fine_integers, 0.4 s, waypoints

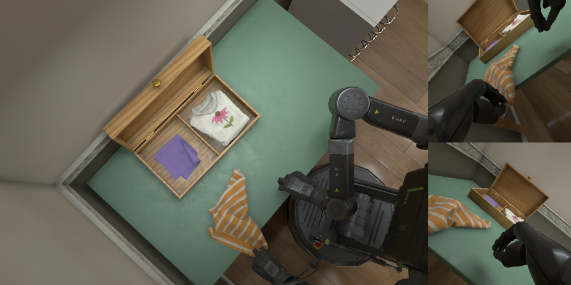R 431 47 860, 27 -1 -96, 94 -21 26, 0, tips 15 42 124, 24 50 125, 6 50 125, -10 41 60, -21 40 54. L 413 284 815, 8 -3 -100, -94 34 -9, 0, tips 18 -46 122, 27 -56 127, 6 -50 124, -10 -42 57, -22 -41 52. Base. Camera 639 171 2115, 5 -14 -99, -93 -36 0
43067,4737,86022,22983,18528,3037,0,1506,4151,12394,2363,5037,12502,637,5013,12484,-970,4138,6028,-2140,4045,5447,41340,28399,81492,-17685,25315,-1157,0,1807,-4571,12232,2656,-5590,12687,571,-4980,12364,-999,-4180,5717,-2204,-4121,5165,0,0,0

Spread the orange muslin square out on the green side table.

43092,4756,86041,22982,18528,3036,0,1587,4527,12264,2307,4860,12433,612,4803,12372,-994,4046,6015,-2063,4018,5448,41345,28364,81514,-17685,25314,-1156,3301,1485,-2286,12430,2371,-7005,12541,619,-7001,12519,-1004,-4027,6542,-2160,-4001,5723,47,-2,0
